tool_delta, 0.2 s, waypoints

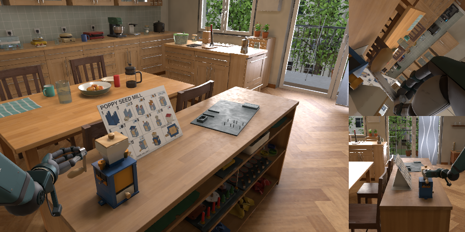R -296 424 645, 59 5 81, -81 9 58, 13, tips 13 28 124, 22 55 125, 6 58 124. Base. Camera 1474, 0 42 91, 100 -1 0

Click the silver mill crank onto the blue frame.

R563505501500500500487t503524492i498485493m500491496 B500500500
